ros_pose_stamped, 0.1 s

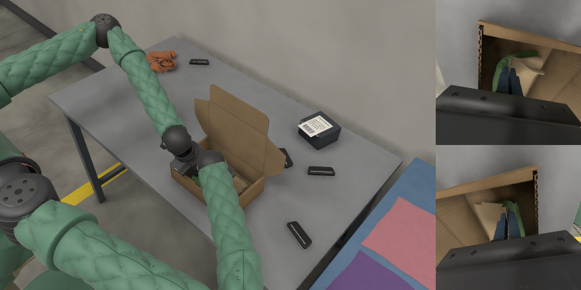R 583 -384 49, 29 5 -96, -96 1 -29, 4. L 585 -257 50, 29 -5 -95, 96 -1 29, 3. Base. Camera 25 -889 1052, 51 48 -72, 69 -72 1
right_pose: {position: {x: 0.5835, y: -0.3845, z: 0.0495}, orientation: {x: -0.699, y: 0.699, z: -0.084, w: 0.123}}
right_gripper: {position: 0.0044}
left_pose: {position: {x: 0.5852, y: -0.2566, z: 0.0504}, orientation: {x: 0.705, y: 0.693, z: 0.087, w: 0.123}}
left_gripper: {position: 0.0031}
base: {forward: 0.0000, left: 0.0000, turn_left: 0.000}

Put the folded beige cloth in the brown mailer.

right_pose: {position: {x: 0.5835, y: -0.3846, z: 0.0497}, orientation: {x: -0.700, y: 0.698, z: -0.088, w: 0.123}}
right_gripper: {position: 0.0264}
left_pose: {position: {x: 0.5848, y: -0.2561, z: 0.0499}, orientation: {x: 0.705, y: 0.693, z: 0.087, w: 0.123}}
left_gripper: {position: 0.0261}
base: {forward: -0.0001, left: 0.0001, turn_left: 0.000}
